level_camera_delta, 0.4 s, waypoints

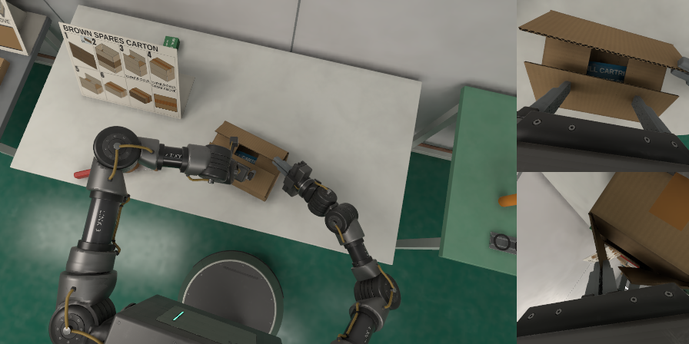R 62 1111 281, -65 29 70, -32 73 -60, 3. L -73 1121 270, 16 94 30, 89 0 -46, 110. Base. Camera 1271, 0 98 22, 100 0 0

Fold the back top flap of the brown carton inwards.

R498500499500498500519 L504526509497498502500 B500500500
